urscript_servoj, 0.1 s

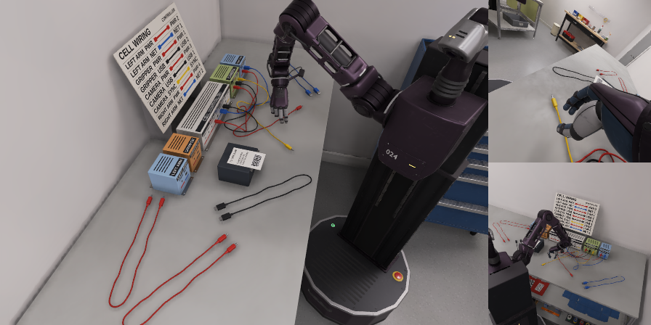R joints 154 43 94 114 48 70 13, 129 -433 91, -9 12 -99, 78 63 0, 24, tips 13 21 105, 20 58 106, 5 58 106, -9 34 56, -18 33 50. Torso joints 633. Base. Camera 857 146 831, -46 -50 -73, -74 67 0
servoj([2.6819, 0.7514, 1.6431, 1.9854, 0.8411, 1.2152, 0.2336])
rq_move(178)
set_thumb([0.013, 0.021, 0.105])
set_index([0.020, 0.058, 0.106])
set_middle([0.005, 0.058, 0.106])
set_ring([-0.009, 0.034, 0.056])
set_little([-0.018, 0.033, 0.050])
set_torso([0.633])
set_base([0.000, 0.000, 0.0000])

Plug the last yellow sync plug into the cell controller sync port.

servoj([2.6818, 0.7122, 1.6279, 2.1251, 1.0397, 1.1687, 0.2743])
rq_move(179)
set_middle([0.005, 0.058, 0.105])
set_little([-0.018, 0.033, 0.049])
set_base([0.000, 0.000, -0.0001])
